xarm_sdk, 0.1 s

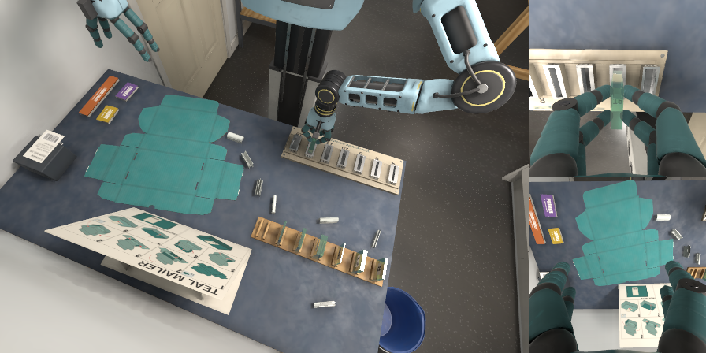R 333 -341 410, 0 0 -100, 0 100 0, 112, tips 19 -66 131, 19 66 131, -19 66 131, -19 -66 131. L 201 154 111, -2 0 -100, 0 -100 0, 9, tips 19 12 130, 19 -13 131, -19 -14 131, -19 11 131. Base. Camera 736 155 830, -41 -14 -90, -35 94 2
right.set_servo_cartesian([332.6, -340.6, 410.0, 180.0, -0.1, -180.0])
right.set_gripper_position(850)
right.move_thumb(18.6, -65.9, 131.1)
right.move_index(18.6, 65.8, 131.2)
right.move_middle(-18.6, 65.7, 131.2)
right.move_ring(-18.6, -65.7, 131.2)
left.set_servo_cartesian([201.5, 153.6, 111.0, -179.8, 1.0, 0.1])
left.set_gripper_position(66)
left.move_thumb(18.7, 11.6, 130.1)
left.move_index(18.6, -13.3, 130.7)
left.move_middle(-18.6, -13.8, 130.7)
left.move_ring(-18.6, 11.0, 130.9)
base.move(0.0, 0.0, 0.0)

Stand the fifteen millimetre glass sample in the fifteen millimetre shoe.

right.set_servo_cartesian([332.8, -340.9, 409.9, 180.0, -0.1, -180.0])
right.move_index(18.6, 65.7, 131.2)
left.set_servo_cartesian([205.8, 153.1, 106.7, -179.4, 3.3, 0.6])
left.set_gripper_position(0)
left.move_thumb(18.7, -4.0, 122.6)
left.move_index(18.6, 14.6, 115.2)
left.move_middle(-18.6, 13.3, 115.2)
left.move_ring(-18.6, -16.0, 114.8)
